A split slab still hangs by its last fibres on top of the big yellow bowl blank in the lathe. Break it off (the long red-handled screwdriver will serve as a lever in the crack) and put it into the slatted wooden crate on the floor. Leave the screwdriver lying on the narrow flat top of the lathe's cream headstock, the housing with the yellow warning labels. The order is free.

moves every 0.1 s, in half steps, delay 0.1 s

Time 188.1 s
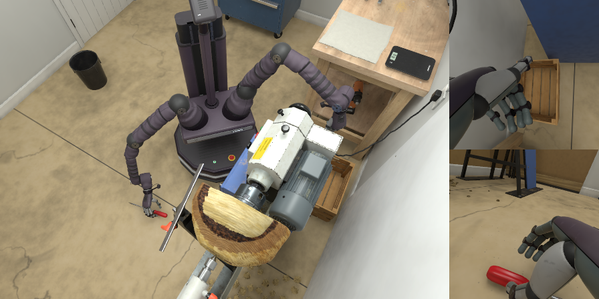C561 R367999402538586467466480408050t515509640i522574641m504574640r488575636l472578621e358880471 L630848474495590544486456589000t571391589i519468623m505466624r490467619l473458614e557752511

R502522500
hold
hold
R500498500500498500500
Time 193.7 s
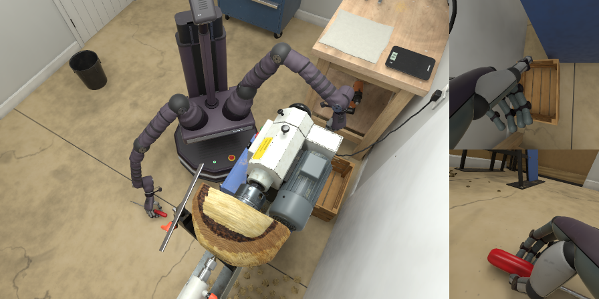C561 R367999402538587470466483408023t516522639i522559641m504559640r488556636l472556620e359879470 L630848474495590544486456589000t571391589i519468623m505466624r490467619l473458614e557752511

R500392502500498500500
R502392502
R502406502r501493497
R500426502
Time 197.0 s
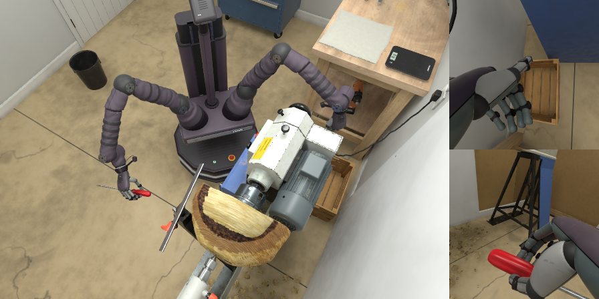C561 R375866388544588480489483402022t516522639i519559640m504559640r488555636l473556620e381758480 L630848474495590544486456589000t571391589i519468623m505466624r490467619l473458614e557752511

R505424493500496500500t499538486i500476490l499500501
R503452495
R500476498500498500500
R500492500l500498500
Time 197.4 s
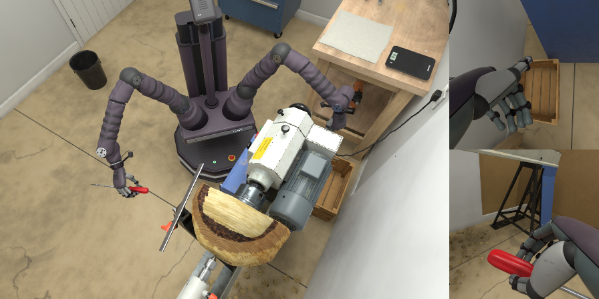C561 R376854387544588481491484402022t516521640i521559641m505559640r488555636l472557621e386755483 L630848474495590544486456589000t571391589i519468623m505466624r490467619l473458614e557752511

hold
R500498502
Rl501500500
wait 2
R500494502 L500496502
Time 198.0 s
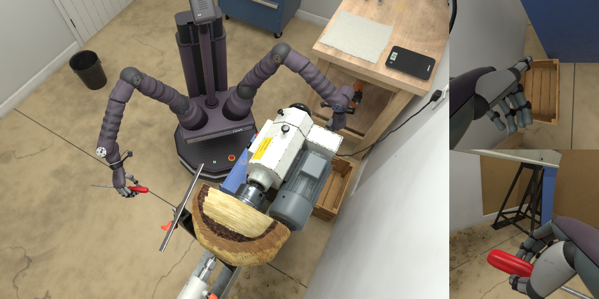C561 R376854386545588482491484402022t516521640i521559641m505559640r488555636l473557621e386755483 L630848474495590544486456589000t571391589i519468623m505466624r490467619l473458614e557752511

R500488502e498492502 L500490502e500490500
R500480502e498482500 L500480502e500482500
R498472502e498474500 L500472502e500472500
R498466502l500498499e500466498 L500466500e500466498
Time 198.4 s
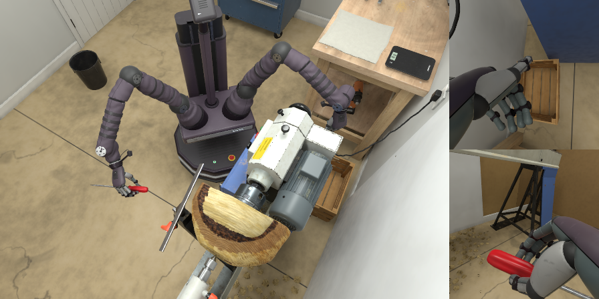C561 R376851386545588482491484402022t516521640i521559641m505559640r488555636l473557621e385752483 L630845474495590544486456589000t571391589i519468623m505466624r490467619l473458614e557750511

R498458502e500458500 L500460500e500458498
R498450500e500452500 L498452502e500452500
R500442500e502448502 L498444502e499448504
R500434502e507444503 L498436502e499446506
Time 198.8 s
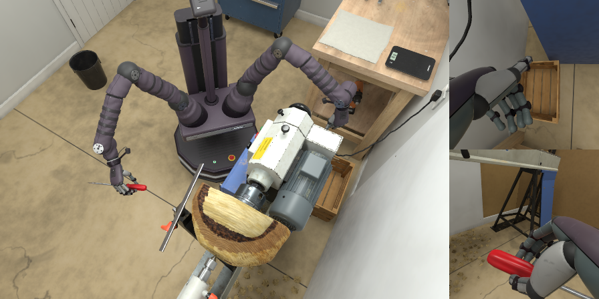C561 R376843386545588482491484402022t516521640i521559641m505559640r488555636l473556621e385745483 L630837474495590544486456589000t571391589i519468623m505466624r490467619l473458614e557742511

R500434502e507442505 L500434502e499446506
R500440502e502444502 L500440502e500446502
R500442502e500446500 L500444502e500446500
R498444502e500446500 L500448502e500446498
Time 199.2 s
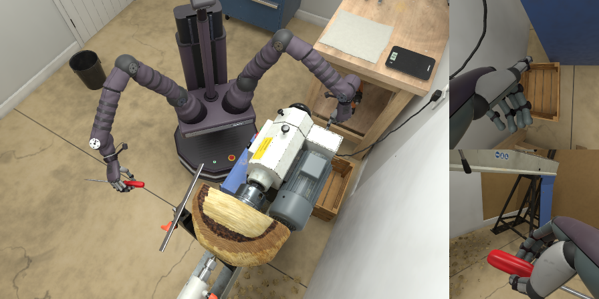C561 R376833386545588482491484402022t516521640i521559641m505559640r488555636l473556621e386735484 L630827474495590544486456589000t571391589i519468623m505466624r490467619l473458614e557732512

R498442502e502446502 L500444502e500446500
R498446502e500448500 L500446502e500448500
R500446502e500448500 L498446500e500448500
R500448502e500448498 L498450500e500448498
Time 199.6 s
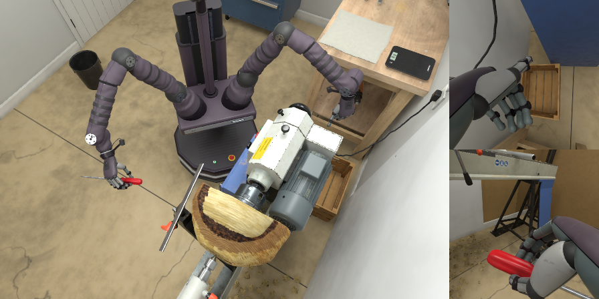C561 R376823386545588482491484402022t516521640i521559641m505559640r488555636l473556621e386726484 L630817474495590544486456589000t571391589i519468623m505466624r490467619l473458614e557723512

R500446502e500448500 L498448502e500448500
R500446502e500448500 L500448502e500448500
R498444502e502448500 L500444502e500448500
R498444502e502448500 L500446502e500448500
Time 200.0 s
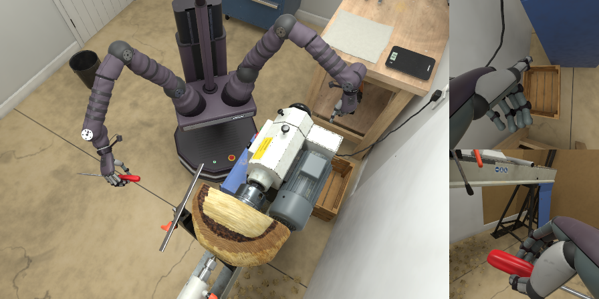C561 R376814387545588482491484402022t516521640i521559641m505559640r488555636l473556621e386717484 L630808474495590544486456589000t571391589i519468623m505466624r490467619l473458614e557714512

R500446502e500448500 L500448502e500448500
R500446502e500448500 L500450502e500448498
R500444502e500448500 L500446502e500448500
R498444502e500448500 L498446502e500448500
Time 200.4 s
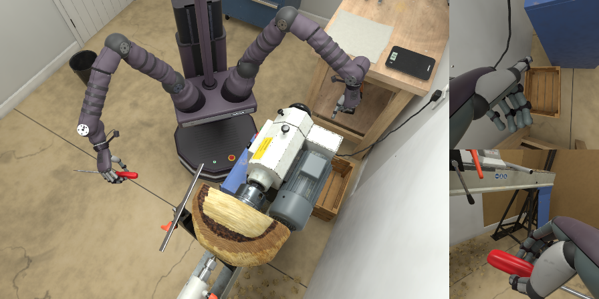C561 R376805386545588482491484402022t516521640i521559641m505559640r488555636l473556621e386708484 L630800474495590544486456589000t571391589i519468623m505466624r490467619l473458614e557705512

R498446502e500448500 L498446502e500448500
R498448502e500448498 L498448502e500448498
R500446502e500448500 L500446502e500448500
R500446502m500490495r501495498e500448500 L500448502e500448500
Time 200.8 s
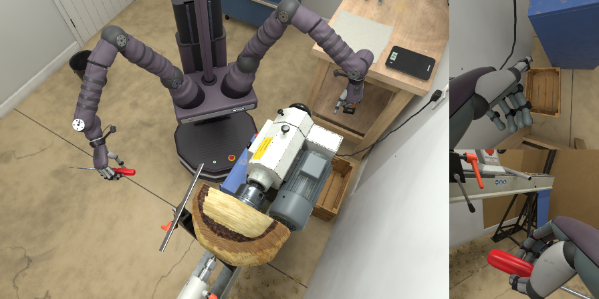C561 R376796386545588482491484402022t516521640i521559641m505559640r488555636l473556621e386699484 L630790474495590544486456589000t571391589i519468623m505466624r490467619l473458614e557696512

R500444502e502448502 L500444502e500448502
R500446502e502448500 L500446502e500448500
R500446502e500448500 L500448502e500448498
R498446502e500448500 L500450502e500448498
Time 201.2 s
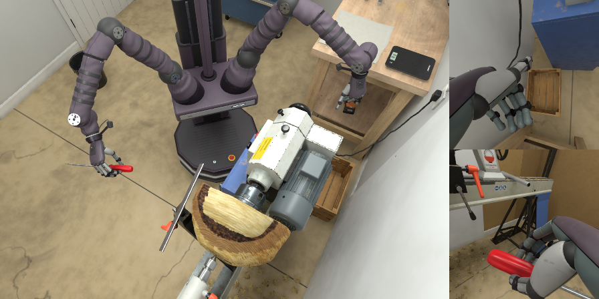C561 R376787386545588482491484402022t516521640i521559641m504559640r488556636l473556621e386690484 L630781474495590544486456589000t571391589i519468623m505466624r490467619l473458614e557687512

R498446502e500448500 L500448502e500448500
R500444502e502448500 L498446502e500448500
R500446502e502448500 L498446502e500448500
R500446502e500448500 L498448502e500448500
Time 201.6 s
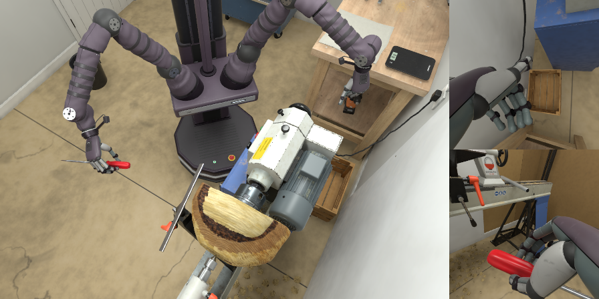C561 R376778386545588482491484402022t516521640i521559641m504559640r488556636l473556621e386681484 L630772474495590544486456589000t571391589i519468623m505466624r490467619l473458614e557678512

R500446502e500448500 L500448502e500448500
R500446502e500448500 L500448502e500448500
R498446502e500448500 L500448502e500448500
R498446502e500448500 L500448502e500448500
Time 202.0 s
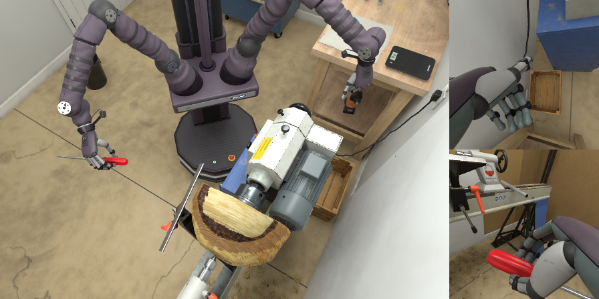C561 R376769386545588482491484402022t516521640i521559641m504559640r488556636l473556621e386672484 L630763474495590544486456589000t571391589i519468623m505466624r490467619l473458614e557669512

R498446502e500448500 L500446502e500448500
R498444502e502448500 L500446502e500448500
R500446502e500448500 L498448502e500448500
R500452502e498450498 L498454502e499448496
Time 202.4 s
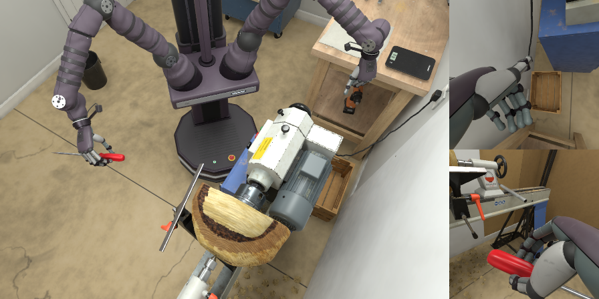C561 R376760386545588482491484402022t516521640i521559641m504559640r488556636l473556621e386663484 L630754474495590544486456589000t571391589i519468623m505466624r490467619l473458614e557660512

R500460502e495454495 L498460502e500450492
R499468504e495464497 L500468502e501462494
R498476502e498474498 L501478504e502474498
L501486504e500486500
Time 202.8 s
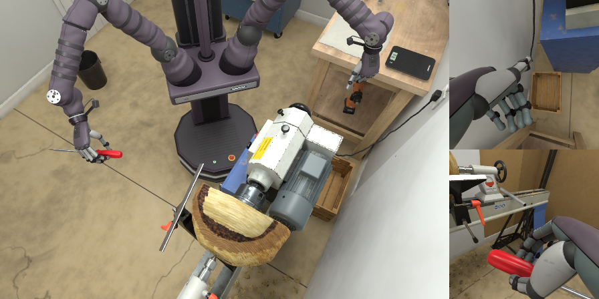C561 R376755386545588482491484402022t516521640i521559641m504559640r488556636l473556621e385656483 L630749474495590544486456589000t571391589i519468623m505466624r490467619l473458614e557653511

R500490502
hold
hold
hold
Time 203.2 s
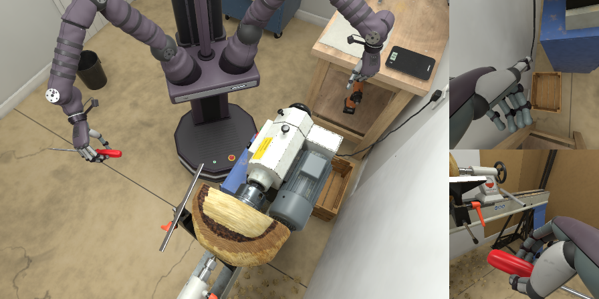C561 R376754386545588482491484402022t516521640i521559641m504559640r488556636l473556621e385655483 L630748474495590544486456589000t571391589i519468623m505466624r490467619l473458614e557652511

Ll500499500
Li502492501m501491502r500490503l499493499
Li505470501m503469506r500470505l497484495
Li504457498m501457503r498458504l496480492
Li503465496m499467500r497471500l497482491
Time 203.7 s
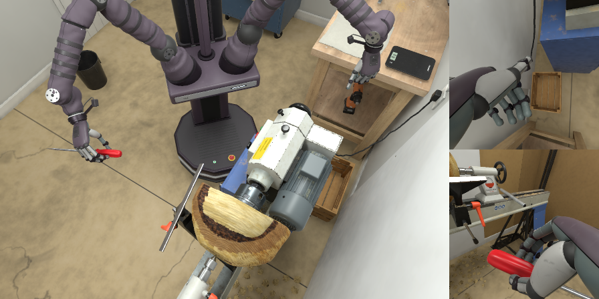C561 R376754386545588482491484402022t516521640i521559641m504559640r488556636l473556621e385655483 L630748474495590544486456589000t571391589i523440623m507436629r490438624l471443608e557652511

Li499481497m498485498r497489497
Li499493498m498492499r498496497
Lm499495499
Lr500497499
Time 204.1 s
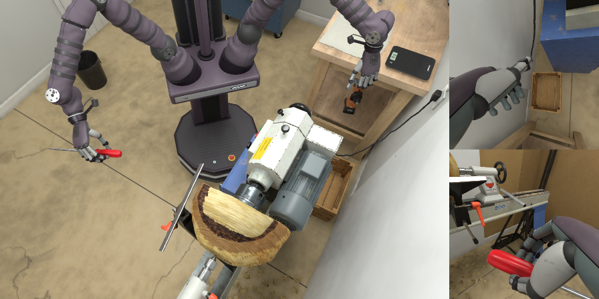C561 R376754386545588482491484402022t516521640i521559641m504559640r488556636l473556621e385655483 L630748474495590544486456589000t571391589i523420620m505417627r487424621l469432603e557652511

R500494502500500500500 L498496498
R506474497500506492500 L490486481498494500500
R510450490501512484500 L482472461498488502500
R517424481503518473500 L471456436498480502500
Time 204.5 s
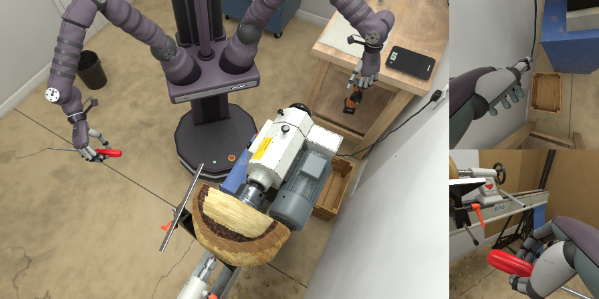C561 R377750385548586480488485402022t516521640i521559641m504559640r488556636l473556621e386654484 L629746471494590543483456588000t571391589i523420619m505416627r487423621l469432603e556652511

R522408475503522465500 L463446422498476502500
R527400472505524460500 L452442411498474502500
R532402474507524460500i498476489l502498500 L448440410498474500500
R535406473509524460500 L444442411500474500500
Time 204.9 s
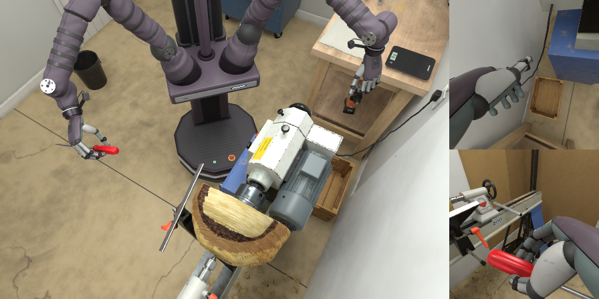C561 R382734380563574475472492404022t516521640i522559641m504559640r488556636l473557621e391652487 L621737456486590541471457585000t571391589i523420619m505416627r487422621l469432603e553651509

R542412474509524460500 L440444412502474498500
R544420473511524461500 L436446411502476498500
R547426471513524461500 L432450411501476496500
R549434470515524462500r500494497l499497499 L428452412501478494500e454496460
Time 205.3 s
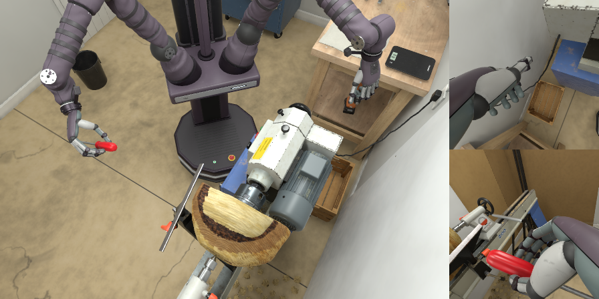C561 R390719375575559469458506409022t515521640i523558640m505559640r488556636l474557621e395649489 L610727440482590539458457580000t571391589i523420619m505416627r487422621l469432603e548650505

R551440470515524462500 L424456413502480491500
R553448469515524462500 L421458416502482489500
R555456469515526462500 L419462416500484488500
R557462467515528462500 L415464419498486488500
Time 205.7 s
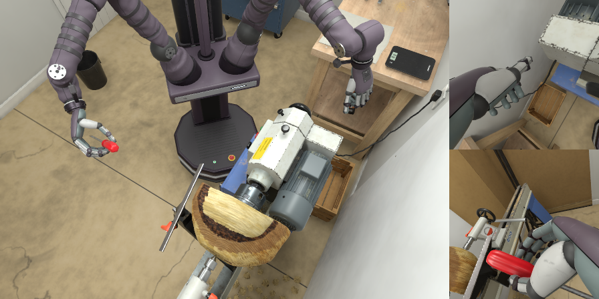C561 R400709368582544463449525418022t515521640i523558640m505559640r488556636l473557621e397648491 L596720425483591538446459574000t571391589i523420619m505416627r487422621l469432603e539649497

R557466467516528464500 L413468421496488489500
R557470467516528464500 L412470421494490489500
R559472466514528465500 L410470422493492487500
R559476466511530463500 L406472426491494487500
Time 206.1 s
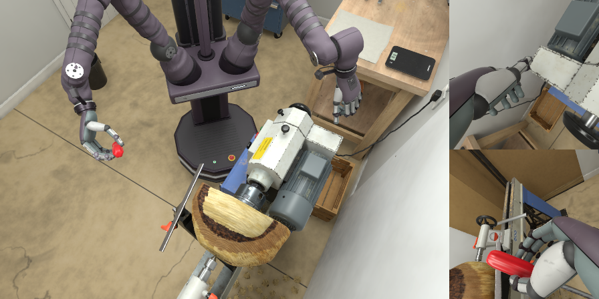C561 R409704361583530452444544430022t515521640i523558640m505559640r488556636l473557621e399648491 L581715411487593534439465571000t571391589i523420619m505416627r487422621l469432603e529650492

R559476466507530464500 L405472429489496488500e434510474
R559478468505530462500 L401472431488498490500
R559476470503530463500 L402472433486500490500
R558476475501530461500t502539486l501498499 L398472436484502493500
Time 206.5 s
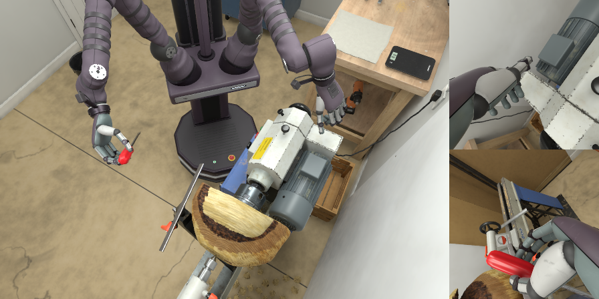C561 R419699354578514439444559442022t514521640i523558640m505559640r488556636l473557621e400648490 L565711398493596528435475572000t571391589i523420619m505416627r487422621l469432603e518651488

R557472479496528460500 L398472438482502493500
R554472484494526460500 L395474443483504495500
R553470488492524459500 L396474445483504495500
R549468493490522457500 L392472449481506498500
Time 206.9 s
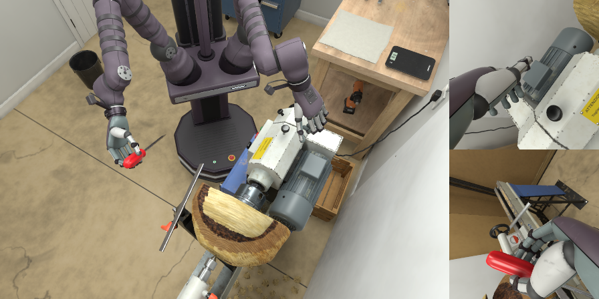C561 R428694349568494427451570448022t515521640i523558640m505559640r488556636l473557621e401648489 L547706386497598518436484575000t571391589i523420619m505416627r487422621l469432603e509653487

R546468497490520457500 L393472451481508498500
R541470502488518458500 L392472456480510500500
R536470505487514456500 L390472458480510502500
R532470508487512456500 L391470462478510504500
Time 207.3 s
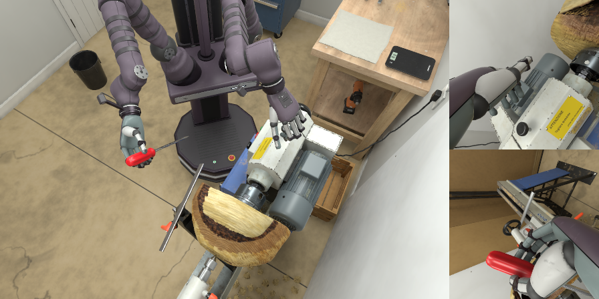C561 R435688348555472421464577448022t515521640i523558640m505559640r488556636l473557621e400648488 L528702377498600506440494580000t571391589i523420619m505416627r487422621l469432603e501654487

R527472511487512454500 L390470466480512504500
R519476513489512453500 L388468469479512506500e458508506
R513480514489510453500t503539486l499498499 L387468473479512506500
R502486512491510455500 L387466475479514508500
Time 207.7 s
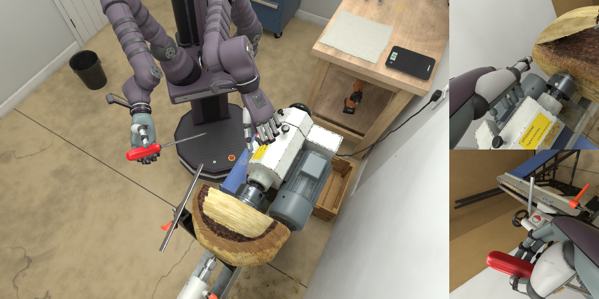C561 R438683349539453421482581444022t515521640i523558640m505559640r488556636l473557620e399648487 L508697370496600494446502584000t571391589i523420619m505416627r487422621l469432603e494655488

R492490512491510455500 L388466479479514508500
R482496512493512454500t505538486i495475488m500491496l501499500 L389466483480514510500
R474500511495512454500t510534487i495474487m500491496r500498500l500500501 L389464487480514510500
R465504509498514456500 L397466491482514512500
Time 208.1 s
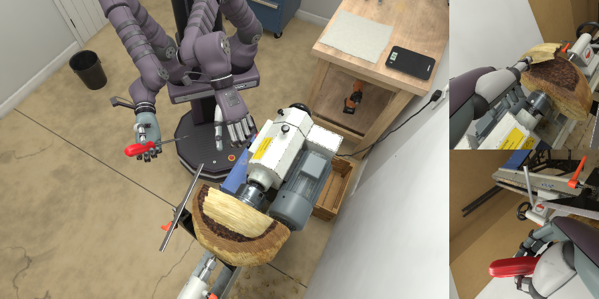C561 R434681351519442421501580441018t508526638i520560641m504558640r488550634l473556620e398649485 L488691366490598483453510587000t571391589i523420619m505416627r487422621l469432603e489656490

R459506508498514460500t513534487i499473487m501490495l499499500 L407468493484514511500
R460506506500512467500i496472486 L426474496487512509500
R469506506499510476500 L442480497489508506500
R480502504499506486500t510533488i503473488m501491496r500501500 L465486499
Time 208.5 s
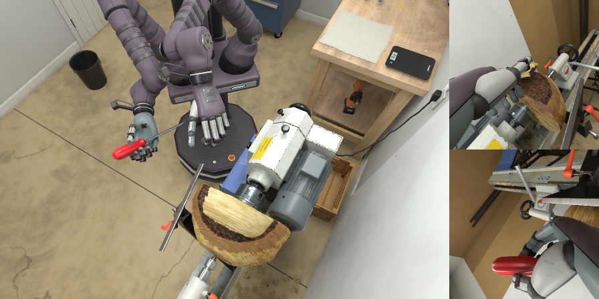C561 R426683351500439421513578439018t517525639i515561641m504556639r488550634l472555620e398649485 L473686364483596476458515590000t571391589i523420619m505416627r487422621l469432603e486657491

Rt503533487m501493497 L486492501496502503500
L498496502
Rt500533488i498470487m500496498r500498500 L503498504
hold
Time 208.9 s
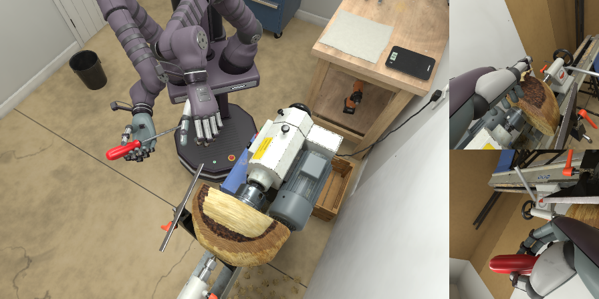C561 R425683351498439421514578439018t516526638i519562641m504556639r488551634l472555620e397649484 L471685364482595475459516590000t571391589i523420619m505416627r487422621l469432603e486657491

Rt503532488i500470486m500494497r500499500
Ri505471487r500503501
R501496504502500498500
R503496506t502531488i498469485 L505498503
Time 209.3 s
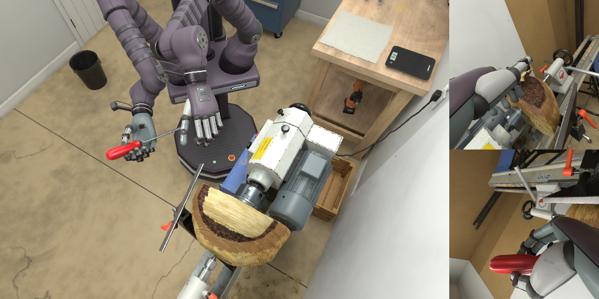C561 R424683351497439421515578439017t515527638i523562642m504556639r488552635l472555620e397649485 L470685364482595475459516590000t571391589i523420619m505416627r487422621l469432603e486657492

Rt504532488i496469485r500498499l501500500
R503496506500500500500
hold
Rt503531489i504471487m501493496 L503498504
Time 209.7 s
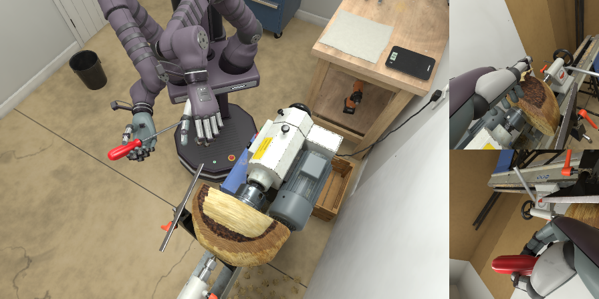C561 R425683352497439421515578439018t516526638i514562641m503556640r488550634l473555620e398649485 L471685364482595475459516590000t571391589i523420619m505416627r487422621l469432603e486657492

Rr500501501
hold
R503494504502502498500i498469486m501494497 L500500508503498504500
R505490503502504491500 L492504514508496509500
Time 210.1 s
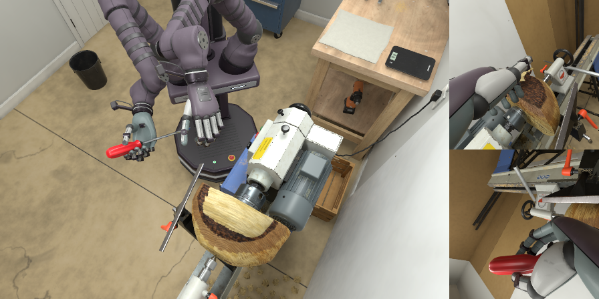C561 R425683352497439421515578439017t513526638i524561641m504556639r488551635l473555620e398649485 L471686364482595475459515590000t571391589i523420619m505416627r487422621l469432603e486657492

R507484503503508485500t505532488i494470485r500502500 L488510521512492512500
R509482502502510481500t507534487 L484512523515490515500
R509480502502510481500t509535487m500496498r500500499 L483514526516488517500
R507482503502510481500t510535487r500497499l500499500 L483514526518488519500
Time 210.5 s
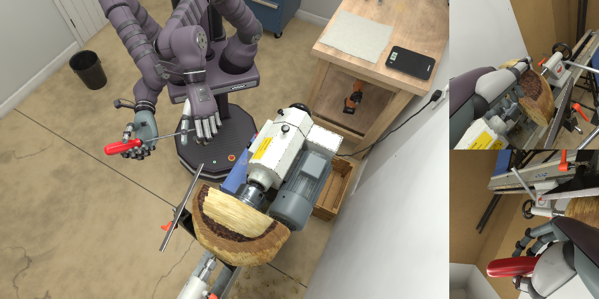C561 R425681352487441420519577440016t511525639i528556640m505555639r488552635l473555620e398649485 L467688367475595482453504588000t571391589i523420619m505416627r487422621l469432603e486657491

R507480503504510481500 L483514528518488519500
R507480503504510479500t511535486i491473486 L483514528518488519500
R509480502504510479500t511536486r500501501l500501500 L481514528518488517500
R507480503504510479500 L483514528518488517500
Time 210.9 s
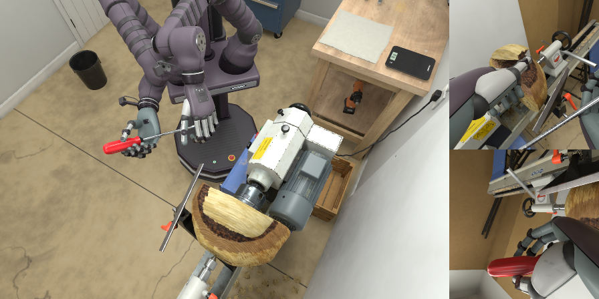C561 R425678352475445420525576440018t512526639i519561641m504556640r488550634l473554620e398649485 L464691372465593490447489584000t571391589i523420619m505416627r487422621l469432603e487657490

R506482501502510481500t511534487i499471486m500494497r500503501 L485514525515490515500
R506484501503508483500t507533488i501471487l499500500 L486512521513492514500
R505488503502506487500 L491508516510494510500
Rt503533487i499470485m500497498r500497499
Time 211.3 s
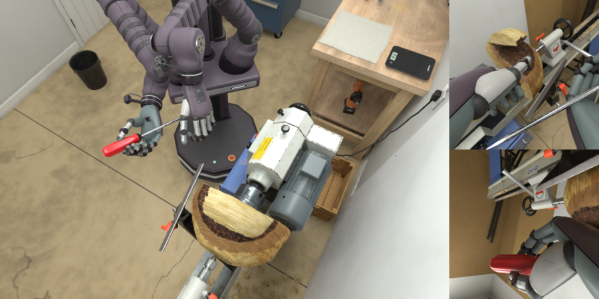C561 R425676351466449421529574440017t520526639i516562641m504554639r488553635l472555620e398650483 L460693376458591495444478580000t571391589i523420619m505416627r487422621l469432603e487657490

R503494504t500532488i503470486m501497499
hold
Rt496530489r500502501
L501498504
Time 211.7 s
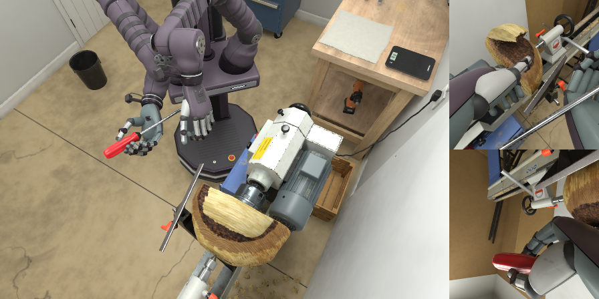C561 R425676351465450421530574440016t522527638i515562641m504554639r488550635l472555620e398650483 L460693376457590496443476579000t571391589i523420619m505416627r487422621l469432603e488657489

Rt495530489r500503501
Rt495530489r500501500
Rt495530489i504469485r500499499 L503498504
Le520494496
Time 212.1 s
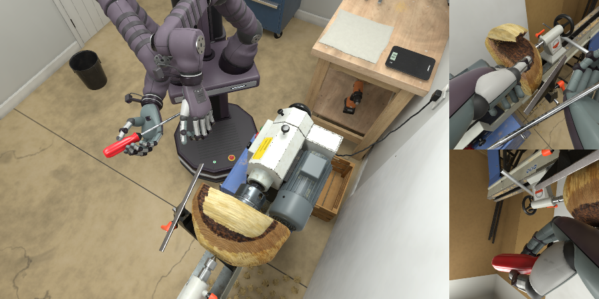C561 R425676351465450421530574440017t518526639i517562641m504555640r488552635l472555620e398650483 L460693376457590496443476579000t571391589i523420619m505416627r487422621l469432603e488657489

Rt497531489r500497499 Le538488495
L503498504e548484493
Rt506532488m500494497r500499500 Le549486493
Rt508533488r500503501 Le549488491
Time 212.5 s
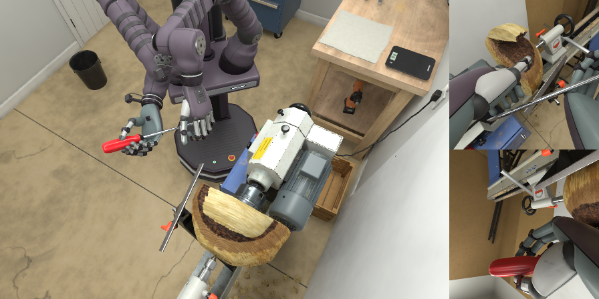C561 R425675351465450421530574440017t509526639i523559640m505556640r488549634l472555620e398650483 L460693376457590496443476579000t571391589i523420619m505416627r487422621l469432603e495655489

Le549492489
Rt510533488r500502501 Le546494487
Rr500498499 Le546496485
Le546498485
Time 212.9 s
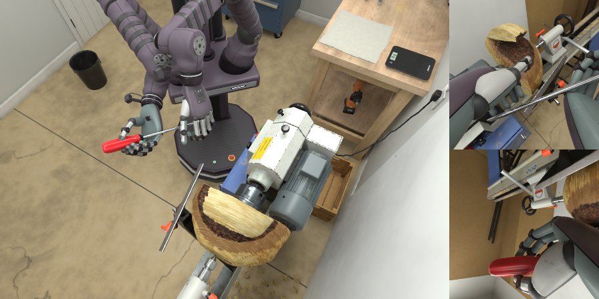C561 R425676351465450421530574440017t510525639i523559640m504556640r488552635l472555620e398650484 L460693376457590496443477579000t571391589i523420619m505416627r487422621l469432603e503654487

Le546500483
Rt510533487 Le545502481
Le543506480
Le543508480
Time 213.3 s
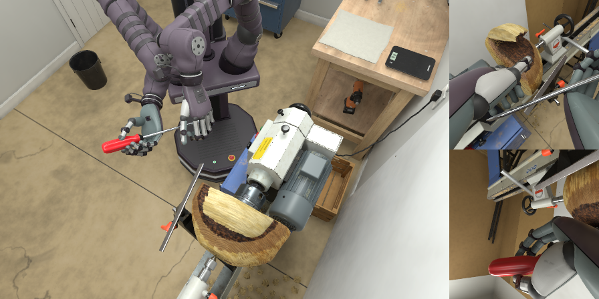C561 R425676351465450421530574440017t511525639i523560640m504556640r488550634l472555620e398650483 L460693376457590496443477579000t571391589i523420619m505416627r487422621l469432603e511654484

Rt511533488i496471486r500501500l499499500 Le541510478
L501498504e540510476
Le540512474
Rm500496498r500498500l501502500 Le539516472
